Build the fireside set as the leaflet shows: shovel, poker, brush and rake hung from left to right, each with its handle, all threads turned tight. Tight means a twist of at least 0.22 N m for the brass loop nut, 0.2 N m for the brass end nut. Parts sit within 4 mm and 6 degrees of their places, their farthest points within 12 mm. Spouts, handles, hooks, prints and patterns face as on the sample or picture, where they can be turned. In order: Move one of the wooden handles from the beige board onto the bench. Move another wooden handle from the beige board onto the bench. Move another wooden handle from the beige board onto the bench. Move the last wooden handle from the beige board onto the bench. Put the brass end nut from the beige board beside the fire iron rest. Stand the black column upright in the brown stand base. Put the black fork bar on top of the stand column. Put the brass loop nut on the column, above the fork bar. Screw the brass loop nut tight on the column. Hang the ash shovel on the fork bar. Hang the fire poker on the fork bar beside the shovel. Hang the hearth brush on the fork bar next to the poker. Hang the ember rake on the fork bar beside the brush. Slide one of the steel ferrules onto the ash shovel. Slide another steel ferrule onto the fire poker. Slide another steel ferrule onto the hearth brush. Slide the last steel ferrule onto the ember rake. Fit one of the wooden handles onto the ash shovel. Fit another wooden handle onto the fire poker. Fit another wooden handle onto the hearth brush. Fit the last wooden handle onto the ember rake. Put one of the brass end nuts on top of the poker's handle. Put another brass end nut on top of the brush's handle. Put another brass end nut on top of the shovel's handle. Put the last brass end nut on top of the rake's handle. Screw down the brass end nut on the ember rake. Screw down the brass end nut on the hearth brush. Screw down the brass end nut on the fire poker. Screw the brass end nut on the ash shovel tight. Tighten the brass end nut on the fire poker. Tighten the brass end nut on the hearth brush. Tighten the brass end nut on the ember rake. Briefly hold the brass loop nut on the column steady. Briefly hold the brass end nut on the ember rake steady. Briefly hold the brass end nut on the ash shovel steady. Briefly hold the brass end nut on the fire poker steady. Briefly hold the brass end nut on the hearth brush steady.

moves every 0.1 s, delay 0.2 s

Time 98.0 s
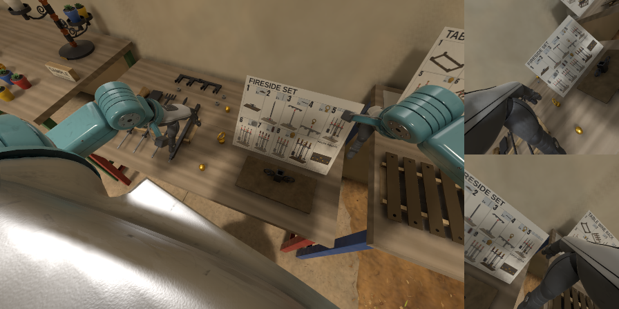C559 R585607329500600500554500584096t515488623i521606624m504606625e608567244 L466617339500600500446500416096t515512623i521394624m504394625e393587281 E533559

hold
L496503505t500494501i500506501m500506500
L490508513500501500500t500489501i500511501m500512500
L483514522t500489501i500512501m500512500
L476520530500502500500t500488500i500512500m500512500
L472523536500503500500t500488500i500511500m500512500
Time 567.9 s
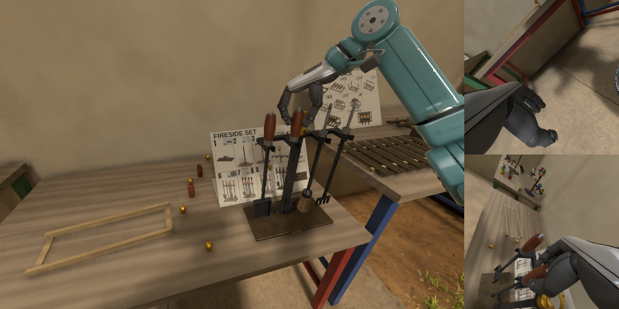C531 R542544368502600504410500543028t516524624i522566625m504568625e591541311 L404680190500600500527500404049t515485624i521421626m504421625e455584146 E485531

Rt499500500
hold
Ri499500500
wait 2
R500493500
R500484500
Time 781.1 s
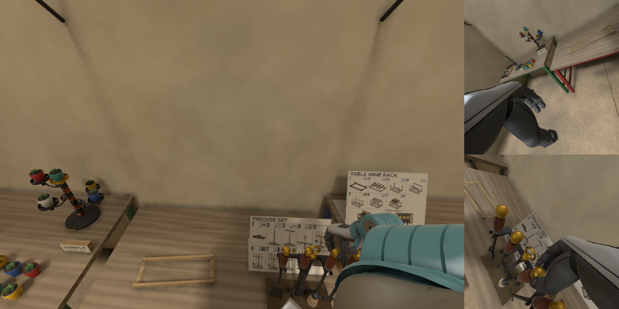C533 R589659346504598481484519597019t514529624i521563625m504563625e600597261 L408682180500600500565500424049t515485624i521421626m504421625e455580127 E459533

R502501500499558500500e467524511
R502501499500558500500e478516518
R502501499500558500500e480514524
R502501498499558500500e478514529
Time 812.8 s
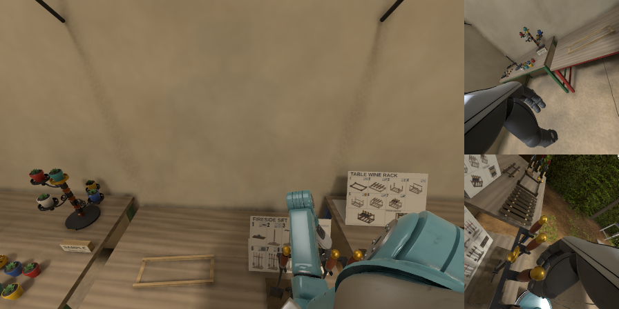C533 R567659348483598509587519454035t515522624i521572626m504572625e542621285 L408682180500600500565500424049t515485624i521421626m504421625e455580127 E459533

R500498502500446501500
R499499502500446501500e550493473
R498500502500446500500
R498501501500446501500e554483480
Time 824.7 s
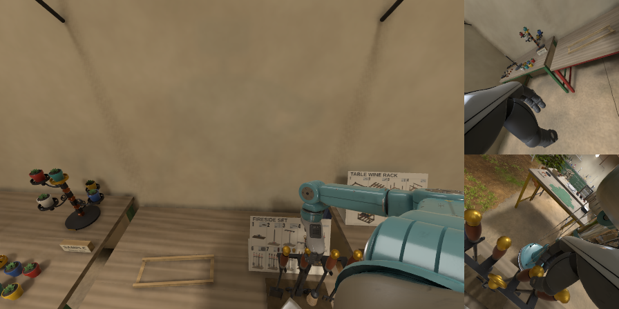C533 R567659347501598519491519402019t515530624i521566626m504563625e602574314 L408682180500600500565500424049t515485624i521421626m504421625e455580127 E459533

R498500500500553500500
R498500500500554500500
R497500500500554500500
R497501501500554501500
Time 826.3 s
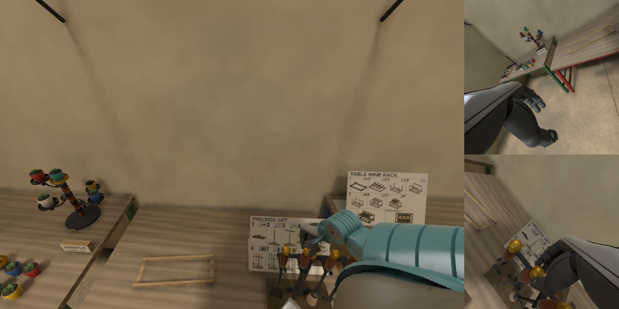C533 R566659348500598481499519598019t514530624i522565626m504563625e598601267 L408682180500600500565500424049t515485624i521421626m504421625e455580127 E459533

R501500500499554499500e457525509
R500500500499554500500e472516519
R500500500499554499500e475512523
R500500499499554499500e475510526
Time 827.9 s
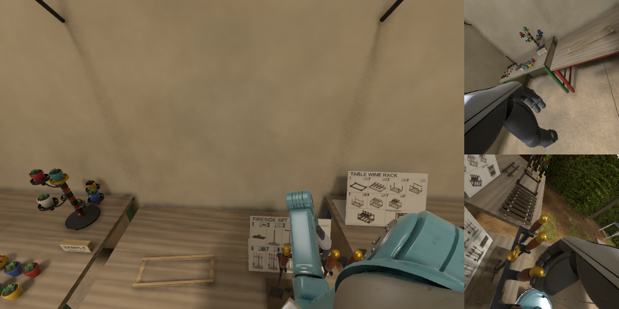C533 R567659348484598509586519452019t515530624i522565625m503563625e543621285 L408682180500600500565500424049t515485624i521421626m504421625e456580127 E459533

Rt500499500i500501500m500502500
Rt500498500i500502500m500502500
Rt500498500i500502500m500503500
Rt500494500i500506500m500507500
hold
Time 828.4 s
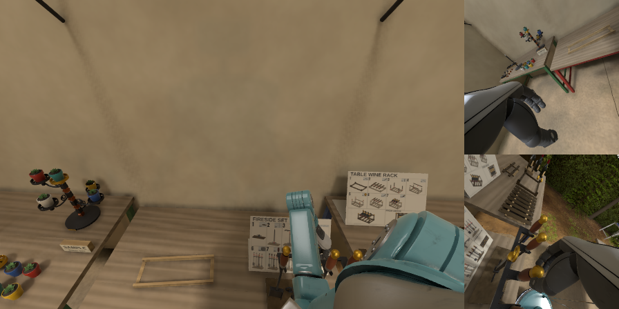C533 R567659348483598509586519452024t515528624i522568625m503565626e542621285 L408682180500600500565500424049t515485624i521421626m504421625e455580127 E459533

Ri500502500m501504500
hold
R500499500500492500500
R500495501500472500500
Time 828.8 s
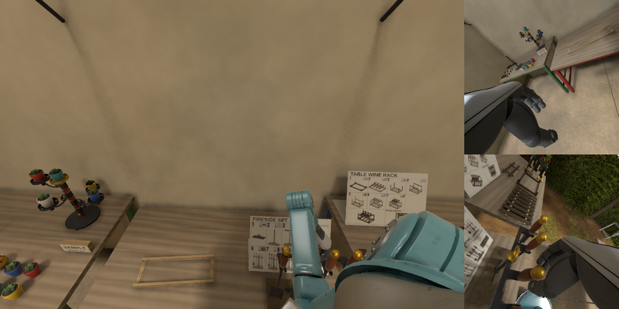C533 R567659348483598509586519452034t515522624i522573626m504571626e542621285 L408682180500600500565500424049t515485624i521421626m504421625e455580127 E459533

R500493502500454500500
R500496502500447500500
R499499502500446500500e542496471
R498500502500446501500e551491474
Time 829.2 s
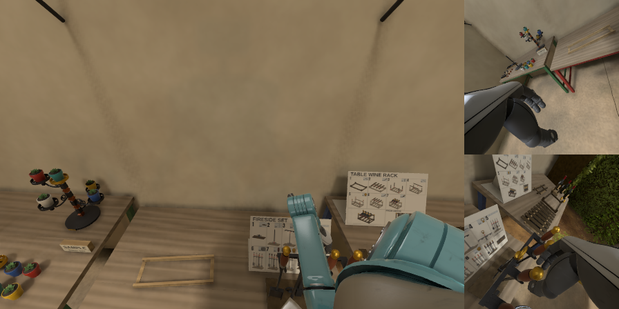C533 R567657348481598500598519496034t515522624i522572625m504572626e549622279 L408682180500600500565500424049t515485624i521421626m504421625e456580127 E459533

R498500501500446501500
R498500500500446501500
R498500500500446501500e551477487
R498500500500447501500
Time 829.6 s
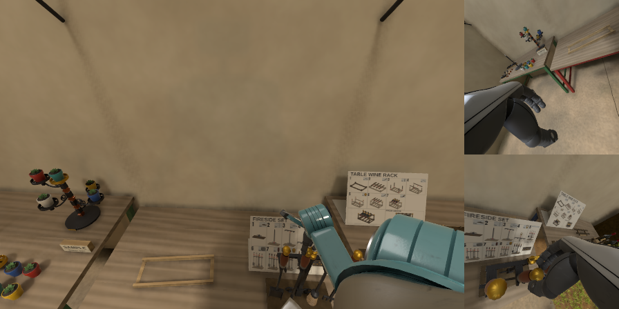C533 R566657348487598486572519567034t515522624i522572625m504572626e568618268 L408682180500600500565500424049t515485624i521421626m504421625e455580127 E459533

R498500500500447501500
R498500500500446501500
R499500500500446501500
R499500499500447501500
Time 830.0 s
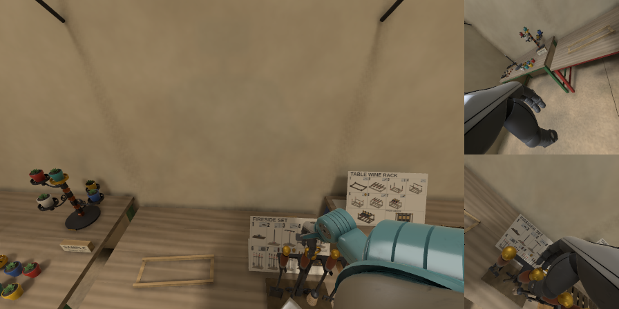C533 R566657348501598480503520598034t515522624i522572625m504572626e589607265 L408682180500600500565500424049t515485624i521421626m504421625e455580127 E459533

R499500499500447501500
R500499499500446501500
R501499499500446501500e516471536
R500500499500447501500
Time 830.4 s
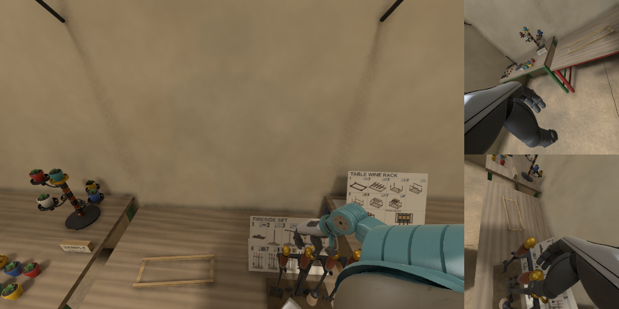C533 R565657347514598486432520571034t515522624i522572625m504572626e606591274 L408682180500600500565500424049t515485624i521421626m504421625e455580127 E459533

R500500499500446501500
R501499499500446500500
R502499499500446500500
R502500499500446500500
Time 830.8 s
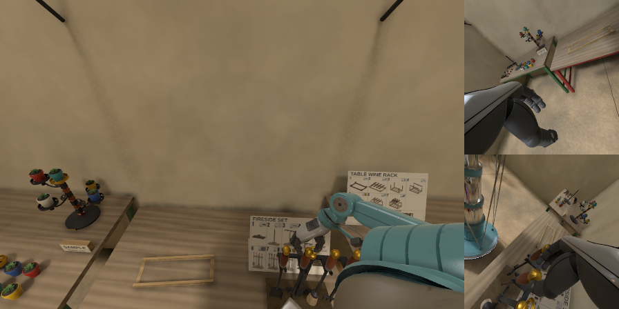C533 R566657347519598500402519502034t515522624i522572625m504572626e610581289 L408682180500600500565500424049t515485624i521421626m504421625e456580127 E459533

R502500499500446500500
R502499499500446500500
R502501500500446500500
R502505500500446500500
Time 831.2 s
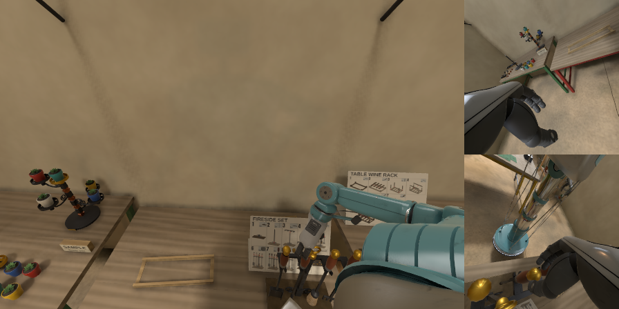C533 R566657347514598514430519431034t515522624i522572625m504572626e607576304 L408682180500600500565500424049t515485624i521421626m504421625e456580127 E459533

R502506501500455500500t500505500i499495500m500495500
R501504501500475500500m500494500
R501501500500492500500t500505500i500494500m500494500
Rt500504500i500494500m500494500
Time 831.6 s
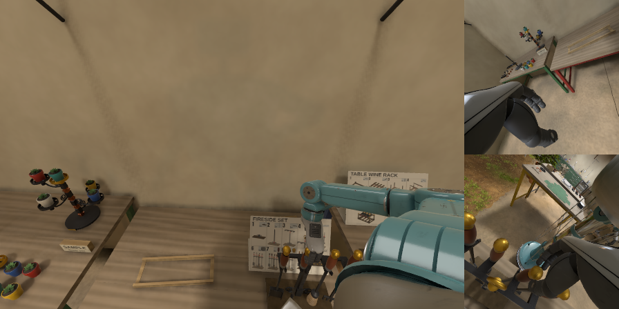C533 R567659347502598519490519402030t515524624i521569626m504569626e603573314 L408682180500600500565500424049t515485624i521421626m504421625e456580127 E459533

R500500500t500504500i500494500m500494500
Rt500499500i500499500m500494500
Rt501503499i500497499m500499499
Rt501509498i500494498m500499498
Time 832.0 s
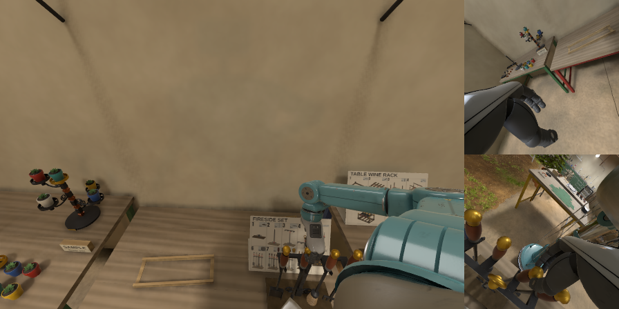C533 R567659347501598519493519402021t515527625i521564626m504562626e602573315 L408682180500600500565500424049t515485624i521421626m504421625e456580127 E459533

Rt501512497i500493498m500499498
Rm500498499
R499500500500509500500
R498500499500530500500i499493498m500497499
R498500499500548500500
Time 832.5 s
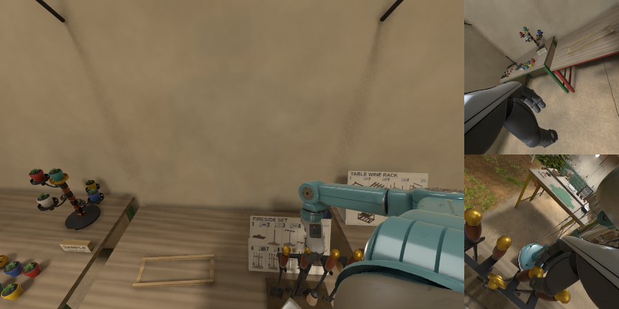C533 R567659347501598519493519402020t515528624i522564626m504562625e602573315 L408682180500600500565500424049t515485624i521421626m504421625e456580127 E459533

R497500500500556501500i499492498
R497500501500558501500t502511498
R497500501500558500500t502512497i499491497m500497499
R498501501500557500500t503513497
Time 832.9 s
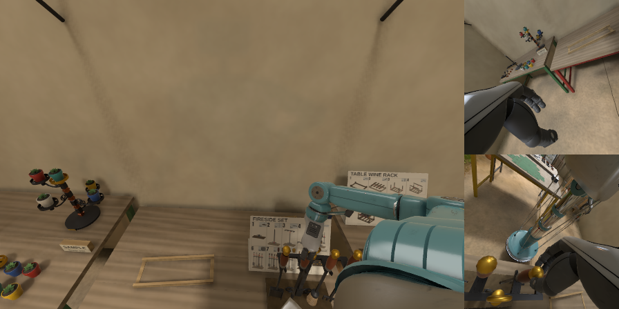C533 R566659347512598515439519423020t514528624i521564626m504562625e605575308 L408682180500600500565500424049t515485624i521421626m504421625e455580127 E459533

R498501501500557500500
R498500502500558500500
R499500502500558500500
R499500502500557501500
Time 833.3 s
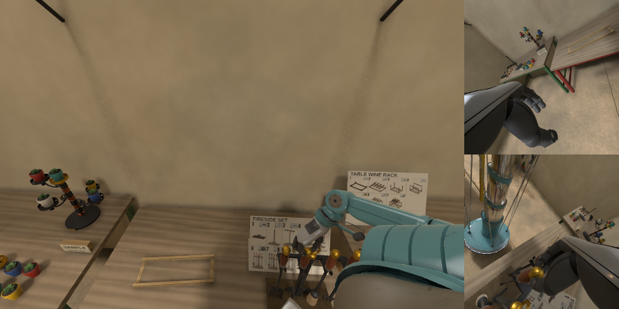C533 R566659347519598501402520495019t514528624i521563625m504562625e610579293 L408682180500600500565500424049t515485624i521421626m504421625e456580127 E459533

R498500502500557501500e489526463
R499501502500557500500
R499500502500557500500
R500500502501558499500e458546471
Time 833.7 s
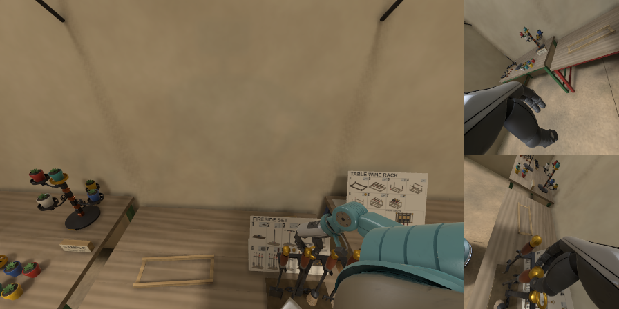C533 R566659348513598486431519570019t514528624i521563625m504562625e609586278 L408682180500600500565500424049t515485624i521421626m504421625e455580127 E459533

R500501502501558499500
R500500502500558500500
R500500501500557500500
R500501500499557499500e457526510
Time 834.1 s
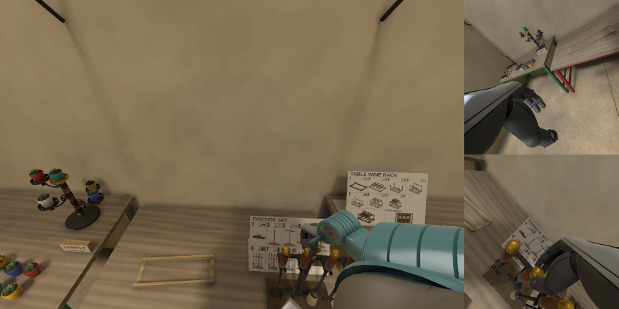C533 R566659348499598481506519598019t514528624i521563625m504562625e593604266 L408682180500600500565500424049t515485624i521421626m504421625e455580127 E459533

R500500500499558499500e467517519
R500500500499558499500e473513525
R500500499500558499500e474511528
R500500499499557499500
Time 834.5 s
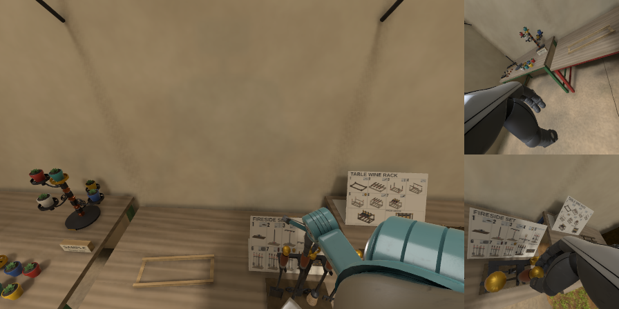C533 R567659348485598488577519560019t514528624i521563625m504562625e576615269 L408682180500600500565500424049t515485624i521421626m504421625e456580127 E459533

R500500500500556500500e445512527
R498500499500548500500e428509525
R496500498499528500500t504514496e447503516
hold
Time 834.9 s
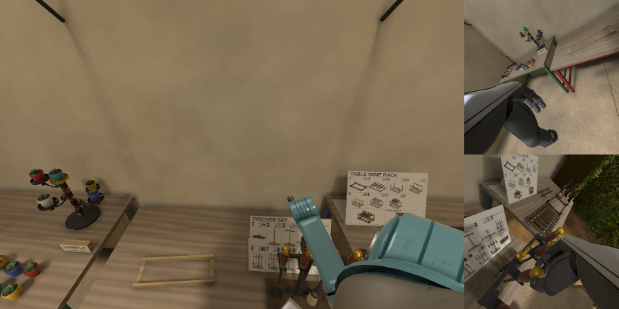C533 R568659349481598504597520483019t514528624i521563625m504562625e560620279 L408682180500600500565500424049t515485624i521421626m504421625e455580127 E459533

R499500500499501499500
hold
hold
hold
